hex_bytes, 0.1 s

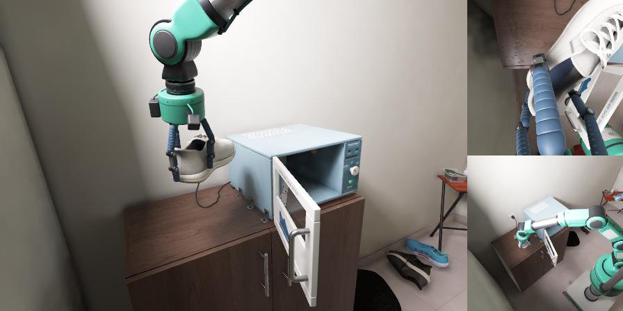R -132 206 593, -8 97 24, 40 -19 90, 95. Camera 486, -2 30 95, 100 7 0

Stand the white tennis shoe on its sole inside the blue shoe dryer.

70E85375C81581C7E572A
